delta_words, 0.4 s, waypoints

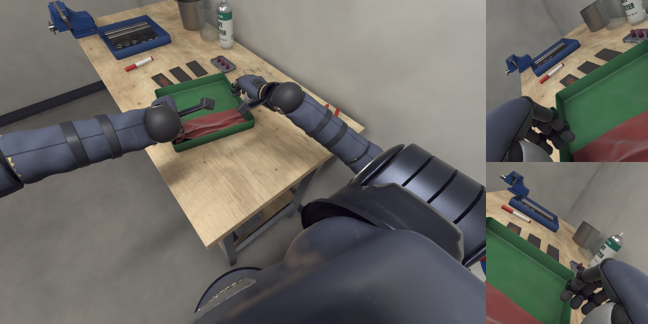R -9 434 532, -29 89 35, -41 -44 80, 43, tips 15 18 125, 21 76 125, 4 76 125, -12 76 122, -27 78 109. L -194 439 445, -2 95 32, 44 30 -85, 37, tips 15 -20 124, 21 -73 126, 4 -73 125, -13 -73 122, -28 -75 109. Camera 524, 0 82 57, 100 0 0

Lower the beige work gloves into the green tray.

R right 2 up 16 near 3 tipnear 1 close 1t500500500m500500500r500500500l500500500 L up 16 near 5 tipaway 0 close 1t500499500i500500500m500499500r500500500l500500500
